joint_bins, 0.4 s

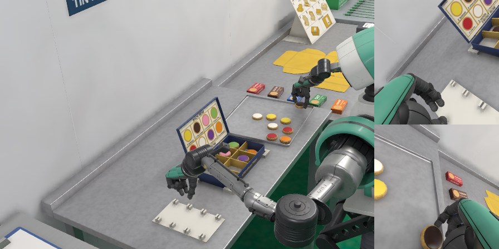R joints 94 98 -101 114 -126 52 -125, 447 -487 40, 1 -1 -100, 91 -42 1, 25, tips 15 19 125, 15 74 125, 6 44 67, -10 41 60, -21 40 54. L joints 38 87 -28 112 88 -57 2, 486 359 130, 0 -1 -100, -93 36 0, 14, tips 15 -32 124, 23 -62 126, 7 -61 125, -10 -40 66, -21 -39 59. Torso joints 253. Base. Camera -230 1365 1089, 49 -71 -50, -84 -53 -7

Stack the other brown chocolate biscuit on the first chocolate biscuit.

124 92 140 152 108 174 188 27 128 128 128 128 127 128 128 128 128 128 128 128 127 128 127 128 128 128 128 128 128 128 37 128 128 128 128 128 128 128 128 128 128 128 128 128 128 128 128 128 128 128
